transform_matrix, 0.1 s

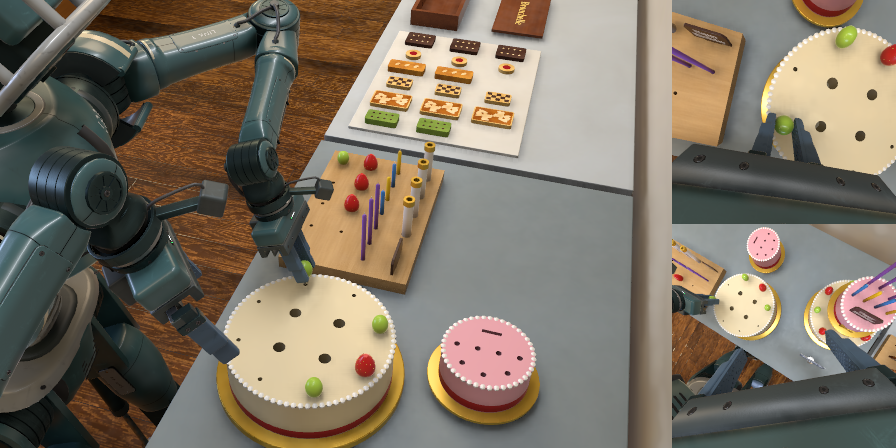R 327 -236 1250, 36 21 -91, 51 -86 0, 110. L 381 105 980, 35 -7 -93, -18 -98 1, 24. Base. Camera 504 -745 1822, -6 75 -66, 100 9 0
right matrix: 0.783 0.508 0.360 0.327 0.463 -0.862 0.209 -0.236 0.416 0.003 -0.909 1.250; gripper: 0.110
left matrix: 0.919 -0.185 0.348 0.381 -0.171 -0.983 -0.070 0.105 0.355 0.005 -0.935 0.980; gripper: 0.024
base: 0.000 0.000 0.000

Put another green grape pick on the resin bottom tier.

left matrix: 0.919 -0.185 0.348 0.381 -0.171 -0.983 -0.070 0.105 0.355 0.005 -0.935 0.974; gripper: 0.020
